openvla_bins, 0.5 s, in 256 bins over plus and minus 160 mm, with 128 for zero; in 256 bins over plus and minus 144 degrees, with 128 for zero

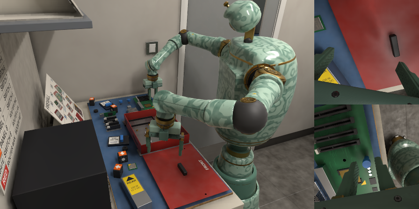R -28 -46 1478, 0 89 46, 93 -17 33, 29. L 28 177 903, 0 89 46, 99 8 -14, 110. Base. Camera 703, 1 -89 -46

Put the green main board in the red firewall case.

127 135 132 128 128 128 68 128 127 128 128 128 128 255 128 128 128
